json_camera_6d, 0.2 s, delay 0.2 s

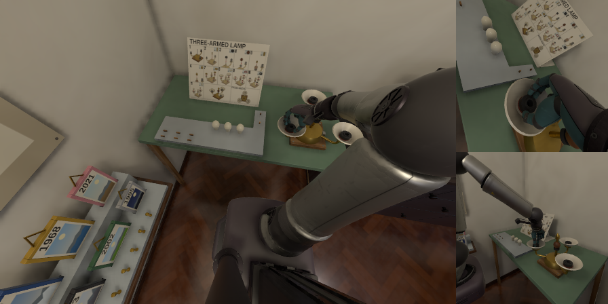R 280 -114 669, 0 50 87, -49 -76 44, 37, tips 16 22 124, 23 73 125, 6 73 124, -10 41 62, -21 40 56. Base. Camera 1427, 0 -50 -87
{"arm": {"position": [0.280, -0.114, 0.669], "rotation": [-0.874, 0.423, -0.240, -0.486, -0.757, 0.437], "gripper": 0.037, "thumb": [0.016, 0.022, 0.124], "index": [0.023, 0.073, 0.125], "middle": [0.006, 0.073, 0.124], "ring": [-0.010, 0.041, 0.062], "little": [-0.021, 0.040, 0.056]}, "base": [0.000, 0.000, 0.000]}

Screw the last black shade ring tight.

{"arm": {"position": [0.280, -0.112, 0.671], "rotation": [-0.987, 0.139, -0.077, -0.159, -0.854, 0.495], "gripper": 0.021, "thumb": [0.017, 0.037, 0.122], "index": [0.023, 0.066, 0.124], "middle": [0.006, 0.067, 0.123], "ring": [-0.010, 0.041, 0.060], "little": [-0.022, 0.040, 0.055]}, "base": [0.000, 0.000, 0.000]}
